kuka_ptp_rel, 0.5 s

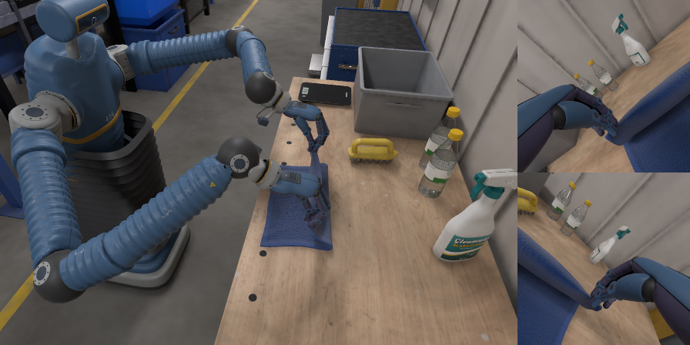R joints 82 51 -42 94 52 -71 26, 919 -419 993, 34 3 -94, 94 7 34, 0, tips 14 30 144, 22 44 142, 5 44 143, -10 42 138. L joints 114 13 -89 86 45 -79 82, 905 -143 989, 35 -4 -93, -93 -7 -35, 1, tips 14 -28 144, 23 -43 143, 6 -44 142, -10 -42 138. Torso joints 182. Camera 903 -956 1580, -15 74 -66, 98 20 0

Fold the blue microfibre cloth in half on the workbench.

R: PTP_REL {A1 -6.91, A2 6.00, A3 2.72, A4 9.60, A5 -2.79, A6 5.28, A7 5.35}
L: PTP_REL {A1 -0.71, A2 1.49, A3 -1.42, A4 8.71, A5 -6.11, A6 -3.75, A7 6.58}
L: GRIP(0.0)
SET_torso({t1 -1.2})
